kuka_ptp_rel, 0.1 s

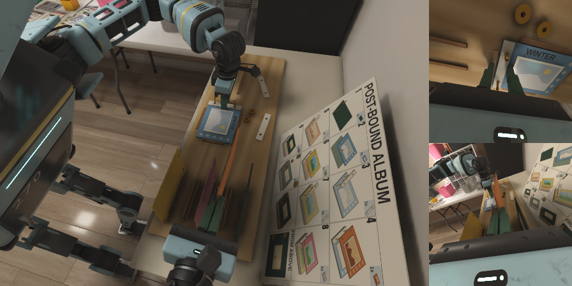R joints 102 41 -68 101 -49 38 -50, 542 -16 1003, 7 98 -21, 99 -8 -7, 1. L joints 136 68 -110 105 -85 84 -147, 481 393 852, -4 0 -100, -5 -100 0, 28. Torso joints 339. Camera 589 -180 1436, -15 56 -81, 98 21 -4

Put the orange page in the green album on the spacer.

R: PTP_REL {A1 3.12, A2 -1.39, A3 -2.38, A4 -0.31, A5 -0.76, A6 -0.85, A7 6.51}
R: GRIP(0.0)
L: GRIP(33.9)
